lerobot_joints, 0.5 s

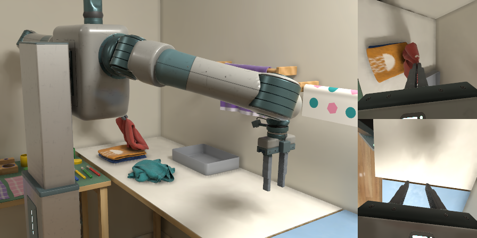R joints 65 67 -85 112 75 -77 -44, 500 -409 152, 0 0 -100, 100 0 0, 56. L joints 63 104 -96 124 42 -30 145, 442 592 219, 61 5 -79, 79 8 61, 4. Torso joints 818. Base. Camera -459 -1278 631, 54 82 -20, 83 -55 1
{"right_j1.pos": 65.3, "right_j2.pos": 67.3, "right_j3.pos": -84.8, "right_j4.pos": 111.9, "right_j5.pos": 74.7, "right_j6.pos": -77.2, "right_j7.pos": -44.2, "right_grip.pos": 44, "left_j1.pos": 63.1, "left_j2.pos": 103.5, "left_j3.pos": -96.1, "left_j4.pos": 123.5, "left_j5.pos": 41.6, "left_j6.pos": -30.4, "left_j7.pos": 144.8, "left_grip.pos": 3, "t1.pos": 817.9, "forward.pos": 0.0, "left.pos": 0.0, "turn_left.pos": 0.0}

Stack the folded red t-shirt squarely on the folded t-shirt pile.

{"right_j1.pos": 65.4, "right_j2.pos": 67.4, "right_j3.pos": -84.8, "right_j4.pos": 111.9, "right_j5.pos": 74.7, "right_j6.pos": -77.3, "right_j7.pos": -44.1, "right_grip.pos": 44, "left_j1.pos": 72.8, "left_j2.pos": 106.9, "left_j3.pos": -114.4, "left_j4.pos": 125.7, "left_j5.pos": 16.0, "left_j6.pos": -25.3, "left_j7.pos": 162.6, "left_grip.pos": 1, "t1.pos": 817.2, "forward.pos": 0.0, "left.pos": -0.1, "turn_left.pos": 0.0}
